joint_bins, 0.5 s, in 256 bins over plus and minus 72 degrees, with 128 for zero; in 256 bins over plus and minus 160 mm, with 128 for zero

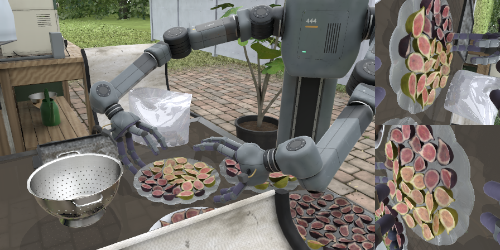R joints 47 74 -71 53 -40 78 -113, 597 -533 62, 19 67 -71, -19 -68 -70, 116, tips 22 -68 176, 22 67 176, -22 67 176, -22 -68 176. L joints 62 -12 -85 15 -38 68 -106, 662 -303 85, -25 -87 -42, -11 -41 91, 143, tips 22 82 176, 22 -80 176, -22 -80 176, -22 82 176. Torso joints 574. Camera 1460 -146 547, -89 -26 -37, -28 96 0

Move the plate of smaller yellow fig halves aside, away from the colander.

128 128 128 128 129 128 127 200 128 128 128 128 130 128 128 130 128 128 128 128 128 128 128 127 128 128 128 248 128 128 128 128 126 127 128 126 127 128 128 128 128
